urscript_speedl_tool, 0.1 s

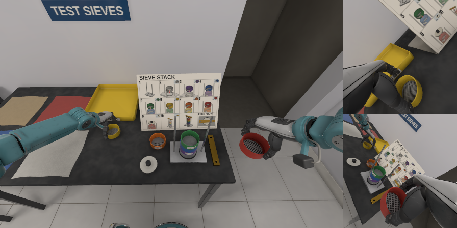R 261 398 234, 0 100 -1, -37 1 93, 73, tips 15 5 125, 21 92 126, 4 92 125. L -317 618 457, 0 100 0, -12 0 -99, 96, tips 15 12 123, 21 -105 124, 4 -106 125. Base. Head 0 48. Camera 1448, 0 74 67, 100 0 0

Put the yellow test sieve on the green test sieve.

speedl(in_tool([0.000, 0.000, 0.000, 0.00, 0.00, 0.00]), a=5) # right
rq_move(102) # right
set_thumb([0.000, 0.000, 0.000]) # right
set_index([0.000, 0.000, 0.000]) # right
set_middle([0.000, 0.000, 0.000]) # right
speedl(in_tool([0.004, 0.003, 0.043, 0.00, 0.00, 0.00]), a=5) # left
rq_move(1) # left
set_thumb([0.000, 0.000, 0.000]) # left
set_index([0.000, 0.000, 0.000]) # left
set_middle([0.000, 0.000, 0.000]) # left
set_base([0.000, 0.000, 0.00])
set_head([0.00, 0.00])
